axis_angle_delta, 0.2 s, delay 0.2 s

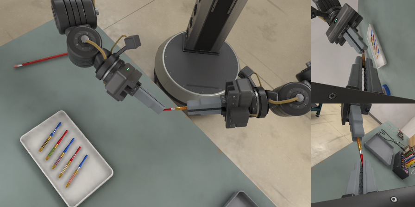R 644 -326 126, 47 83 -29, 69 -14 71, 3. L 645 -249 140, 6 -97 -25, 34 26 -90, 6. Camera 875 -381 636, -42 9 -90, -4 99 11

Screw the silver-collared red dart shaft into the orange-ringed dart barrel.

right position: 0.1 0.1 0.1; rotation: -0.08 0.97 0.23 12.7; gripper: 0.0
left position: 0.0 -0.1 0.0; rotation: 0.06 -0.97 -0.25 55.2; gripper: 0.0
